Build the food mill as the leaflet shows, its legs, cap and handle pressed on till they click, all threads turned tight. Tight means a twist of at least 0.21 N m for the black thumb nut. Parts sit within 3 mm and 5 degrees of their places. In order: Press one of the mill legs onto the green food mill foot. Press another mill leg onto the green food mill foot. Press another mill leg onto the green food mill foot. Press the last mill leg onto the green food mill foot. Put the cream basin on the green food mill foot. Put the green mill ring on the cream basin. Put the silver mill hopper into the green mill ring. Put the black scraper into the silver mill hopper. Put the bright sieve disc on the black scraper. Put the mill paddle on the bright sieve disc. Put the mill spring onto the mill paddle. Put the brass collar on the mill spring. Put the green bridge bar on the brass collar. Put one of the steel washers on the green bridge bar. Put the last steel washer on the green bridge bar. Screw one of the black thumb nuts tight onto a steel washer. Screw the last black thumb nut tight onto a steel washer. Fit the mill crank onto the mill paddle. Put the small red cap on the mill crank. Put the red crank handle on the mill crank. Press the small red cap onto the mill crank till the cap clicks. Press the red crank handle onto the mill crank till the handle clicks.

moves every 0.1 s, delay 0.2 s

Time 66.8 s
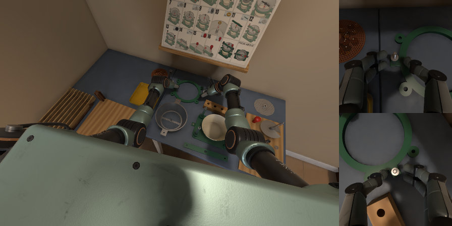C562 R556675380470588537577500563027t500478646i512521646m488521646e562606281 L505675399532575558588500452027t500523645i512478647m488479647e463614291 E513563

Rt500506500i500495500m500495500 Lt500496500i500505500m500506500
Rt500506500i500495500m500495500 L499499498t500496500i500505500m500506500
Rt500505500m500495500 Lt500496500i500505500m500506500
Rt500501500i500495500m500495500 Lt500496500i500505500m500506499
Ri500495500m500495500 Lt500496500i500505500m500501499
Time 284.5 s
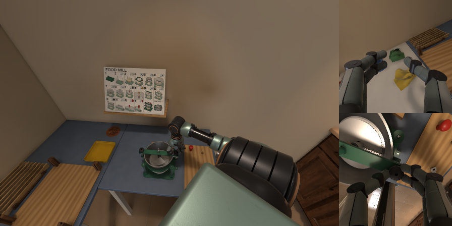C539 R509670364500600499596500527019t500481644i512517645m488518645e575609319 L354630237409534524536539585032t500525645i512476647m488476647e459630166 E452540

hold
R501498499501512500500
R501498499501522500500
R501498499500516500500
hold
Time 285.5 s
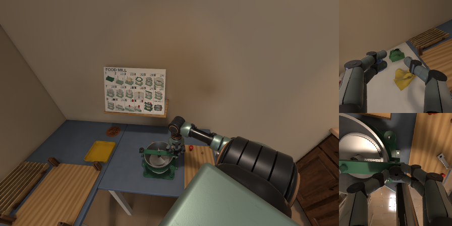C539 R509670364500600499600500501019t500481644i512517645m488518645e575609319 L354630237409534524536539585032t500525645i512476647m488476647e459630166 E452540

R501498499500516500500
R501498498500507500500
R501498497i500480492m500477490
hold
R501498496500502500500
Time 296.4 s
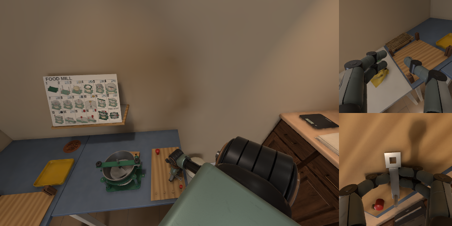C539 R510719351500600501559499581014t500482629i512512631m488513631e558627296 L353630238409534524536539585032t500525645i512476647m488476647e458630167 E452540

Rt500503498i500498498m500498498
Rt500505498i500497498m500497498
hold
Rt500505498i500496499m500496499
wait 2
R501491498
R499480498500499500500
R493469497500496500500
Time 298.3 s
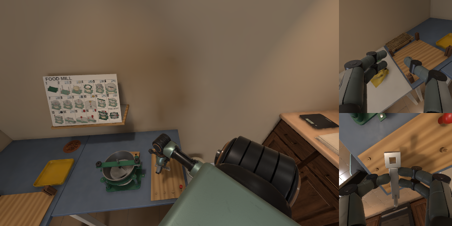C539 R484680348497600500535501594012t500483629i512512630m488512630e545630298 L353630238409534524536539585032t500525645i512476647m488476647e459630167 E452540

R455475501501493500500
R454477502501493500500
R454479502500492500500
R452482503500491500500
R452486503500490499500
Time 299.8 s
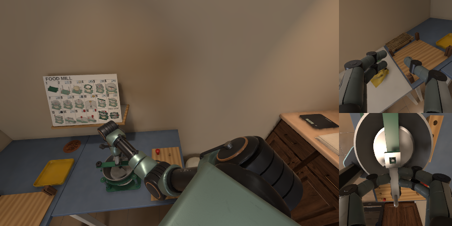C539 R432664350501600500492500600012t500483629i512512630m488512630e493617301 L354630237409534524536539585032t500525645i512476647m488476647e459630166 E452540

R506504499
R506505499
R503505500
R501506500
R501506499
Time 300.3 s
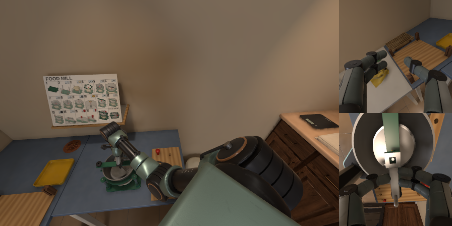C539 R434666350501600500493500600012t500483629i512512630m488512630e495618300 L354630237409534524536539585032t500525645i512476647m488476647e459630166 E452540

R501506499
R501505499
hold
hold
R501499500
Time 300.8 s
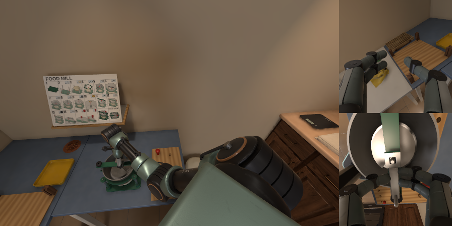C539 R434669350501600500493500600012t500483629i512512630m488512630e496618300 L354630237409534524536539585032t500525645i512476647m488476647e459630166 E452540

hold
Rt500504499i500496498m500496498
R501501499
R501502499t500503499i500497498m500497498
Rt500501499i500499499m500499499
Rt500499499i500501500m500501500
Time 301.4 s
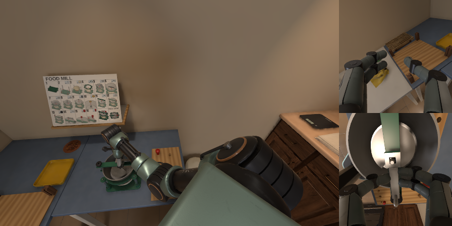C539 R434670350501600500493500600012t500483629i512512630m488512630e496618300 L354630237409534524536539585032t500525645i512476647m488476647e459630166 E452540

Rt500498499i500502500m500502500
Rt500497499i500504500m500504500
Rt500496500i500505500m500505500
Ri500507500m500506500
Rt500499501m500505500
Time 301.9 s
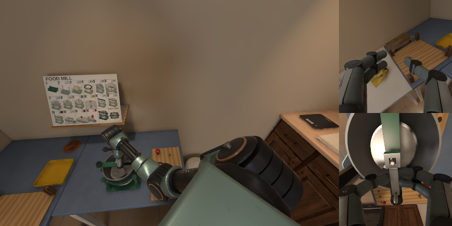C539 R434670350501600500493500600017t500480628i512515630m488515630e496618300 L354630237409534524536539585032t500525645i512476647m488476647e459630166 E452540

hold
hold
hold
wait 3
R501491500
R501483500
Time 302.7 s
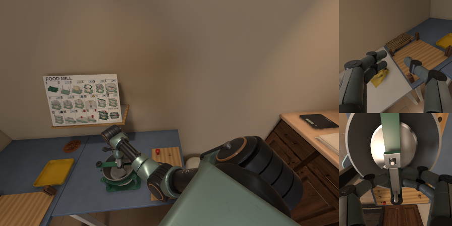C539 R434670350501600500493500600025t500479629i512521630m488520630e496618300 L354630237409534524536539585032t500525645i512476647m488476647e459630166 E452540

R501481500
R501484500
R501490500
hold
R501499499499501500500
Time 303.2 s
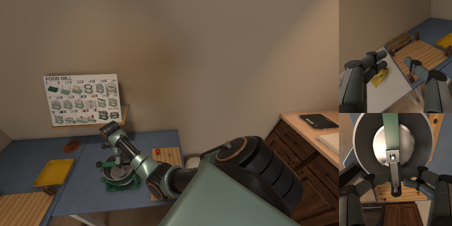C539 R434663350500600500493500600025t500479629i512521630m488520630e495617301 L354630237409534524536539585032t500525645i512476647m488476647e459630167 E452540

hold
R501499500500500500500
Ri500500501
Rt500494506i500506506m500506506
Rt500478516i500522515m500522515
Rt500460517i500541516m500541517
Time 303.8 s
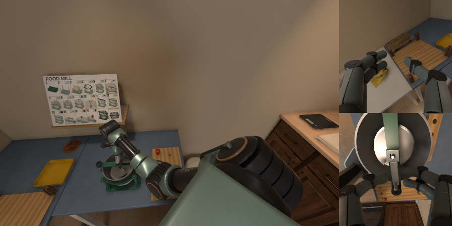C539 R434663350501600499494501600025t500479629i512521631m488521631e495617301 L354630237409534524536539585032t500525645i512476647m488476647e459630166 E452540

Rt500458511i500546510m500546510
Rt500469502
Rt500481498i500517498m500518498
Ri500506499
hold
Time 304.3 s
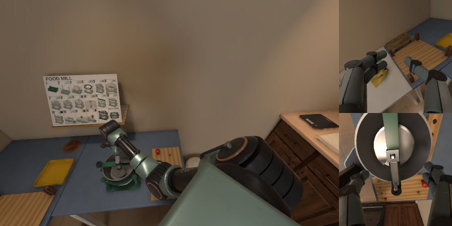C539 R434663350501600499493501600122t500432647i512570647m488570647e495617301 L354630237409534524536539585032t500525645i512476647m488476647e459630166 E452540

R504500499500501500500t500504500i500496500m500496500
R514506498500505499500t500513500i500488500m500488500
R527513496499509498500m500488500
R541518494499513498500t500510499i500489499m500489499
R549520493499516499500t500507500i500489500m500489500
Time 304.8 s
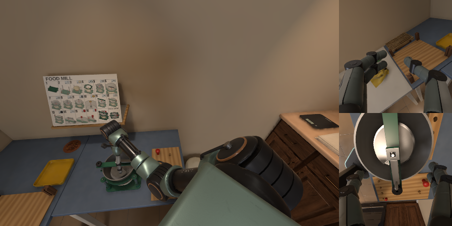C539 R438665349502600499499501600115t500434646i512566647m488566647e499620300 L354630237409534524536539585032t500525645i512476647m488476647e459630166 E452540

R553520490498516500500t500505500i500489500m500489500
R552519489498515501500t500505500i500488500m500488500
R552518489499515502500t500505500i500488500m500488500
R552518489499516502500t500507500i500488500m500488500
R552519489500516502500t500508500i500488500m500488500
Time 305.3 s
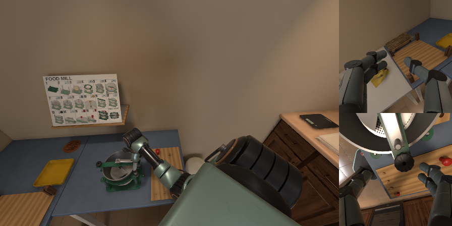C539 R464675345501600496527504596089t500444646i512550647m488550647e525630294 L354630237409534524536539585032t500525645i512476647m488476647e459630166 E452540

R551519488500515502500t500509500i500488500m500488500
R551519488500515502500t500509500i500488500m500488500
R552520488501516502500t500509500i500488500m500488500
R551521488501517502500t500509500i500494500m500495500
R549522488501517501500t500511500i500495500m500495500
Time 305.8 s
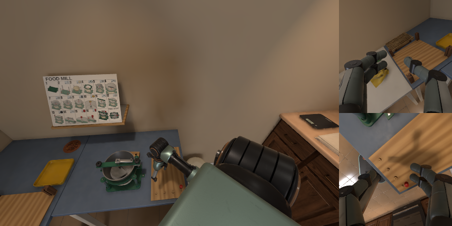C539 R492686339496600497554505584060t500455646i512533647m488533647e560628291 L353630238409534524536539585032t500525645i512476647m488476647e459630167 E452540

R546525488501518499500t500512500i500496500m500496500
R539526490502518497500t500512500
R527522493501515496500t500503499i500496499m500496499
R514516496500511496500t500503500i500499500m500499500
R505509498t500503499i500498499m500498499
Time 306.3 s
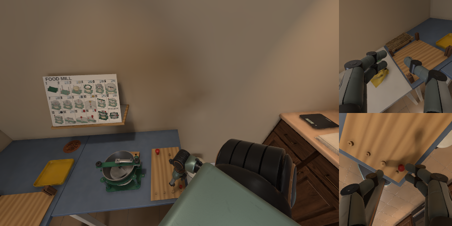C539 R515700333497600500578502562037t500471646i512525647m488525647e579619287 L353630238409534524536539585032t500525645i512476647m488476647e458630167 E452540

Rt500508498i500495499m500495499
R501499500500500499500t500502500i500499500m500499500
Ri500501501m500501501
Rt500498501i500503501m500503501
R500501499
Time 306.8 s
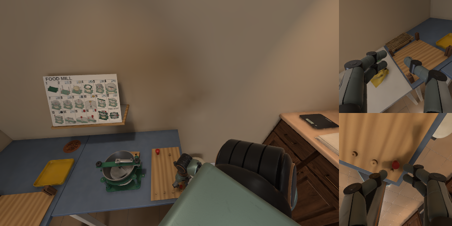C539 R518703333500600500583500556029t500476645i512522646m488522646e578620287 L353630238409534524536539585032t500525645i512476647m488476647e458630167 E452540

R500509498
R500518497
R500521498
R500519499t500504500i500496500m500496500
R500514499t500505500i500495500m500495500
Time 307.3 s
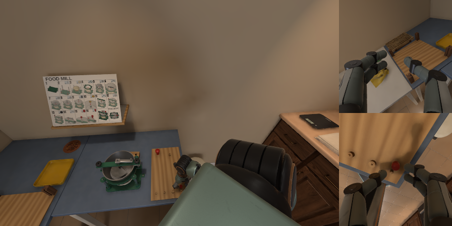C539 R518708332500600500583500556033t500475645i512524647m488524647e574623284 L353630238409534524536539585032t500525645i512476647m488476647e458630167 E452540

R500508499i500495500m500495500
R500504499500500501500t500505500i500495500m500495500
Rt500505500i500495500m500495500
Ri500495500m500495500
Rt500505500i500495500m500495500
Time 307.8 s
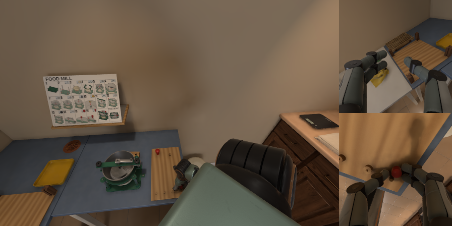C539 R518714332500600500583500556021t500480645i512518647m488519647e572624283 L353630238409534524536539585032t500525645i512476647m488476647e458630167 E452540

Rt500504500i500495500m500495500
Rt500499500i500499500m500495500
Rt500499500m500495500
Rm500494500
Rm500494500
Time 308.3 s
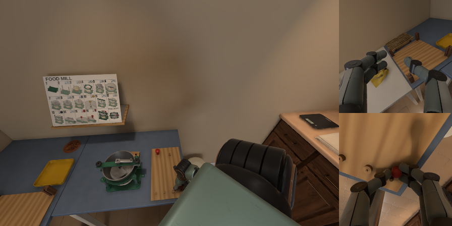C539 R518714332500600500583500556013t500483646i512515647m488512647e572624283 L353630238409534524536539585032t500525645i512476647m488476647e458630167 E452540

Rm500496500
R500494500t500505498i500496499m500497498
R498485500500501500500t500510496i500493497m500494496
R491476501501505500500t500511496i500492497m500493496
R479469503501511501500t500507498i500493498m500495498
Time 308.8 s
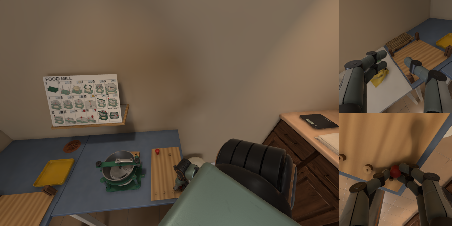C539 R517712332500600500583500556011t500483645i512514647m488509647e573623284 L353630238409534524536539585032t500525645i512476647m488476647e458630167 E452540

R469464505501514501500
R463462506502514501500
R461463507502512500500t500508497i500493497
R459463507502509500500i500492497m500495498
R459464507502506500500t500509497
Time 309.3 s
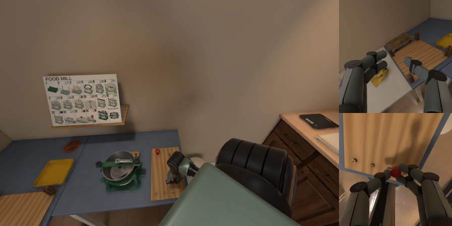C539 R503695335498600503593500538009t500484645i512513647m488507646e564627285 L353630238409534524536539585032t500525645i512476647m488476647e458630167 E452540

R459465507502504501500i500492497
R459466507
R457466507502500500500
R456468507502499500500
R456469507501497500500
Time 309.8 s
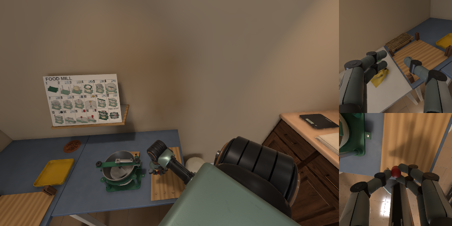C539 R480676339498600506595500530009t500485645i512513647m488507646e538632285 L353630238409534524536539585032t500525645i512476647m488476647e459630167 E452540

R456470508501495500500
R455472508501495500500
R454473508500494500500
R453475508499492500500
R450478508499490499500
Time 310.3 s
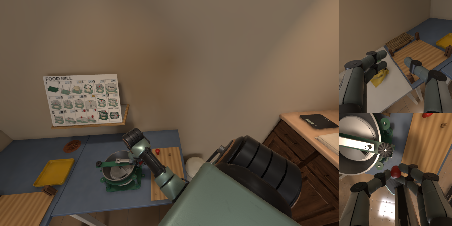C539 R455660344498600508593499536009t500485645i512513647m488507646e509627289 L354630238409534524536539585032t500525645i512476647m488476647e459630167 E452540

R450484508497489499500
R455489507496489499500t500510496i500491496
R465495506496491498500
R479499503497494499500
hold
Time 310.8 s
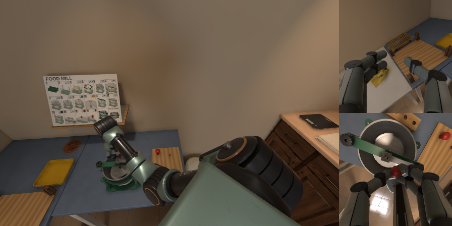C539 R430651348500600502585499553009t500485645i512513647m488507646e489613300 L354630237409534524536539585032t500525645i512476647m488476647e459630167 E452540

hold
hold
hold
R501499500
R500501500
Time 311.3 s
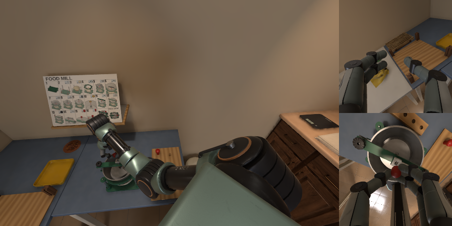C539 R426651348500600500583499556009t500485645i512513646m488507646e487612301 L354630237409534524536539585032t500525645i512476647m488476647e459630166 E452540

R501509500
R502517500499500500500
R503517500
R502512500
R501509500500500500500
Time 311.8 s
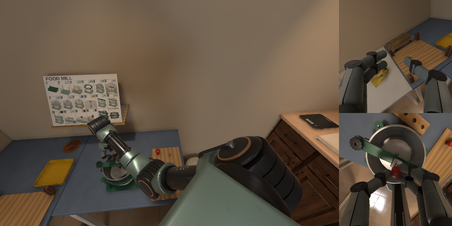C539 R426656348501600500583500556009t500485645i512513646m488507646e488612301 L354630237409534524536539585032t500525645i512476647m488476647e459630166 E452540

R501507499
R501505499
R501504499
R502502500
hold
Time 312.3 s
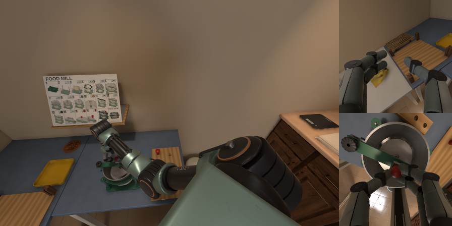C539 R426661348501600499583500556009t500485645i512513646m488507646e489613301 L354630237409534524536539585032t500525645i512476647m488476647e459630166 E452540

hold
hold
R501503499t500518491i500484493m500490495
R501507499t500528484i500476488m500482491
R501508500t500530481i500474486m500479489
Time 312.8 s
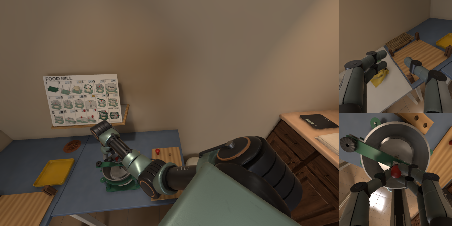C539 R426662348501600499583500556008t500485645i512513646m488507646e489613301 L354630237409534524536539585032t500525645i512476647m488476647e459630166 E452540

R501507500t500529483i500473486
Rm500482491
Ri500472486m500484492
hold
R502506501
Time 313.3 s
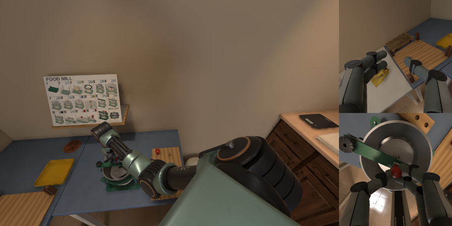C539 R425664349500600500583500556004t500487643i512514646m488503644e488613302 L353630238409534524536538585032t500525645i512476647m488476647e458630168 E452540

R502505501
R502501501i500471485m500487493
R502496501
R502496501i500469484m500495498
Rt500525485i500469483m500491494
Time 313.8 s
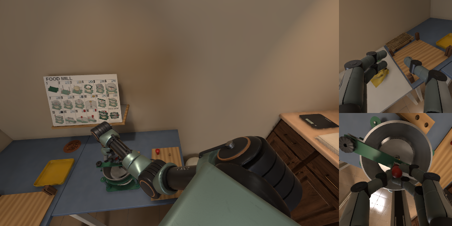C539 R425663349501600500583500556000t500489643i512515647m488495641e489613301 L354630238409534524536539585032t500525645i512476647m488476647e459630167 E452540

hold
hold
R502500501
R502501501t500519490i500475488m500494496
Rt500507497i500491497m500498499
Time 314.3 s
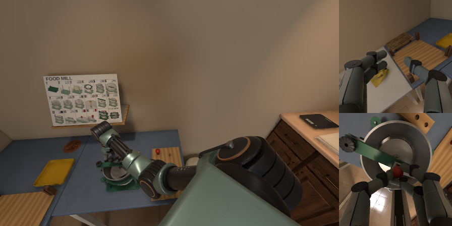C539 R426663348501600499583500556000t500489643i512516647m488494640e489613301 L354630238409534524536539585032t500525645i512476647m488476647e459630167 E452540

Rt500499500i500501500m500501500
Rt500498500i500502500m500502500
Rt500497500i500503500m500504501
Rt500497500i500504500m500505501
Rt500491501i500508499m500523505
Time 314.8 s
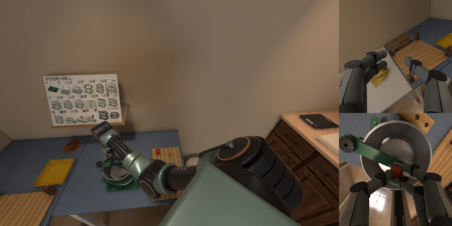C539 R426663348501600499583500556003t500486643i512518647m488495640e489613301 L354630238409534524536539585032t500525645i512476647m488476647e459630167 E452540

Ri500505500m500529506
Rt500493502i500502500m500534506
R500499500m500522503
Rt500498501i500499500m500505502
Rm500496500
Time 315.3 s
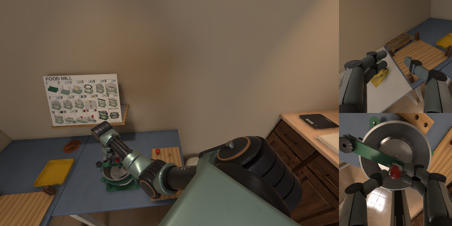C539 R426663348501600500583499556032t500477645i512524647m488527646e489613301 L354630237409534524536539585032t500525645i512476647m488476647e459630166 E452540

Rm500494500
Rm500496500
hold
hold
R501492500
R501484500
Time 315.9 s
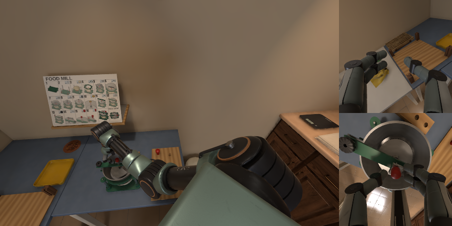C539 R426663348501600499583500556030t500476645i512523647m488523647e489613301 L354630237409534524536539585032t500525645i512476647m488476647e459630166 E452540

R501481499
R502483499
R501489499
R501496500
hold
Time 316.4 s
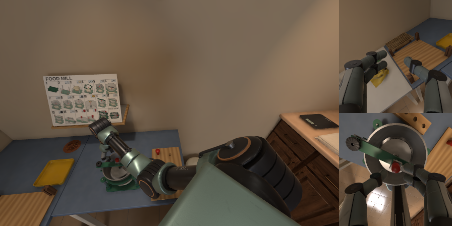C539 R426656348501600500583500556030t500476645i512523647m488523647e488612301 L354630237409534524536539585032t500525645i512476647m488476647e459630167 E452540

Rt500504500i500494499m500496500
Rt500505500m500495500
Rt500505500i500494500m500495500
Rt500505500i500495500m500495500
Rt500505500i500495500m500495500
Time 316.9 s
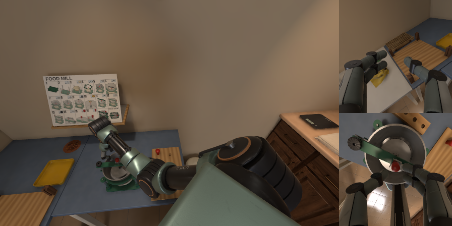C539 R426656348501600499583500556023t500480645i512519647m488520647e488612301 L354630237409534524536539585032t500525645i512476647m488476647e459630166 E452540

Rt500505500i500495500m500495500
Rt500505500i500495500m500495500
Rt500505500i500495500m500495500
Rt500505500i500495500m500495500
Rt500505500i500495500m500495500
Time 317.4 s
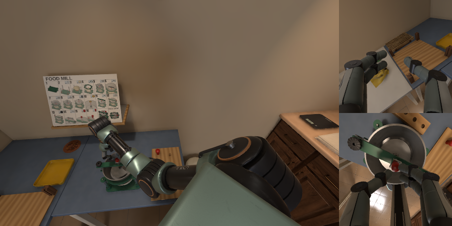C539 R426656348501600499583500556009t500487645i512512647m488513647e488612301 L354630237409534524536539585032t500525645i512476647m488476647e459630166 E452540

Rt500505500i500495500m500495500
Rt500505500i500495500m500495500
Rt500504499i500496499m500497499
R504503501t500513493i500489495m500489495
R506506502t500523486i500481490m500481490
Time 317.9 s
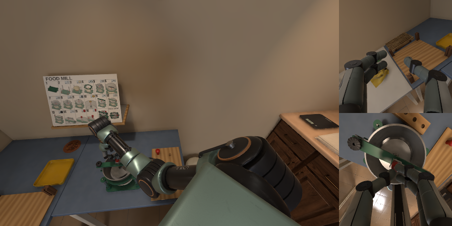C539 R426656348501600499583500556000t500494645i512506647m488506647e488612301 L354630237409534524536539585032t500525645i512476647m488476647e459630166 E452540

R506506502501500501500t500526483i500478488m500479488
R504505502t500518489i500484492m500485493
R503505501t500511494i500491495m500491496
R502504500t500504497i500496498m500497498
R502504500t500497501i500501501m500501501
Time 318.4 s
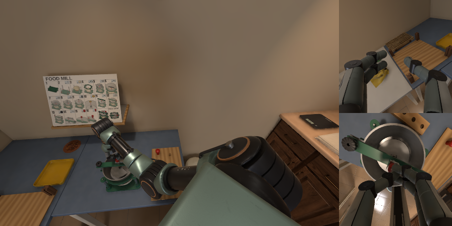C539 R427659349500600500583500556000t500499643i512501645m488502645e490614301 L354630237409534524536539585032t500525645i512476647m488476647e459630166 E452540

R502505500t500497501i500501501m500501501
R501506499t500497501i500501500m500501500
R500507498
Rt500508495i500491495m500491495
R501505499t500512492i500487493m500487493
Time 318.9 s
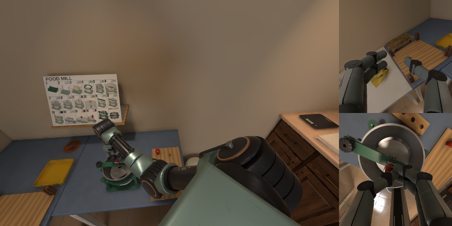C539 R427660350500600501583500556000t500498642i512504646m488505646e490614302 L354630238409534524536539585032t500525645i512476647m488476647e459630167 E452540

R501498499t500503497i500495497m500495497
R501492499t500486502i500511501m500510501
R501486499t500475504i500522503m500521503
R501484499t500475504i500522503m500521503
R501484499t500484502i500515501
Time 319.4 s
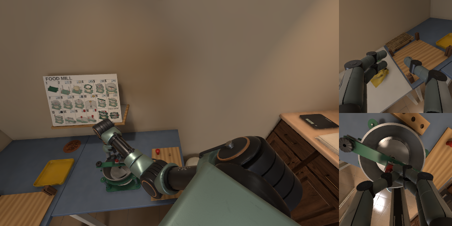C539 R428659350500600500583500556000t500495641i512506645m488506645e490614301 L354630237409534524536539585032t500525645i512476647m488476647e459630166 E452540

R501486499t500494501m500506500
R502492500
R501497500i500500499
Rt500501500i500499500
Rm500499500
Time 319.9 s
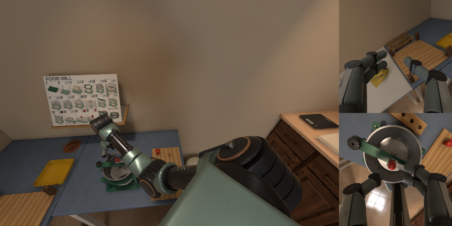C539 R428653350500600500583500556033t500474645i512525647m488524647e489613302 L354630237409534524536539585032t500525645i512476647m488476647e459630167 E452540

R503499501
R512502508i500499500
R522506516500499500500
R531511524499498500500
R537516530499498500500
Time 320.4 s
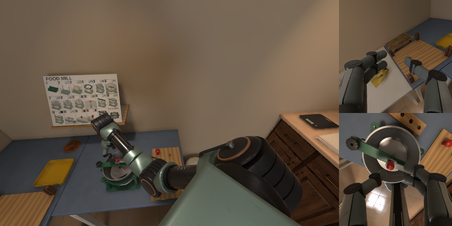C539 R431654352500600500583500556032t500475645i512524647m488523647e492614304 L354630238409534524536539585032t500525645i512476647m488476647e459630167 E452540

R538521531499498500500
R536524530499498500500
R535526529499498499500
R533526527499498499500
R526521521
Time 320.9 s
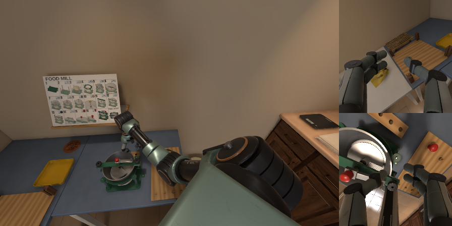C539 R449665368501600498580500560031t500475645i512523647m488523647e507617315 L354630237409534524536539585032t500525645i512476647m488476647e459630166 E452540

R519514515500499499500
R510506507
hold
hold
hold
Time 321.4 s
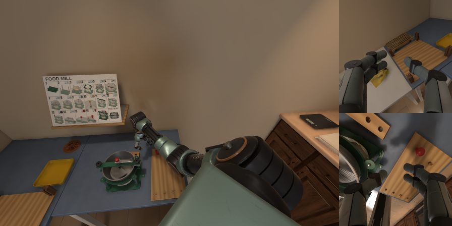C539 R460673377503600497579500561031t500475645i512523647m488523647e512617319 L354630237409534524536539585032t500525645i512476647m488476647e459630166 E452540

hold
hold
R501502499 L501501499
R501508499e499508501 L501508499e500509501
R501515499e499516501 L501516499e499518501
R500517499e499520501 L501518499e499521501
